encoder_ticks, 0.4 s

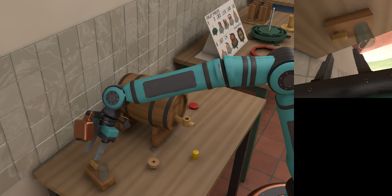R joints -32 16 92 31 52 -63, 720 513 112, 10 53 -84, -98 18 0, 46. Camera 56 1030 898, 52 -65 -56, -78 -62 -1
1687,2235,3099,2399,2637,1332,46

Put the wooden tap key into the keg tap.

1689,2252,3136,2424,2596,1290,46
